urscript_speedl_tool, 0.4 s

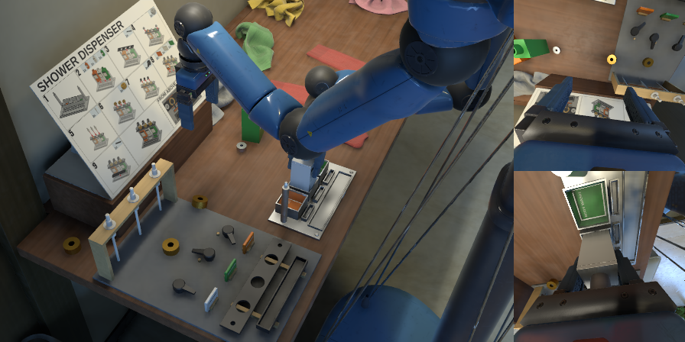R 126 1017 1030, -12 97 -23, 89 0 -46, 54. L -118 848 1036, 0 100 0, -46 0 -89, 94. Base. Camera 1910, 1 71 71, 100 -1 0

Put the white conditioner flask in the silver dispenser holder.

speedl(in_tool([0.001, 0.002, 0.000, 0.00, 0.00, 0.00]), a=5) # right
rq_move(69) # right
speedl(in_tool([0.000, 0.000, 0.000, 0.00, 0.00, 0.00]), a=5) # left
rq_move(0) # left
set_base([0.000, 0.000, 0.000])
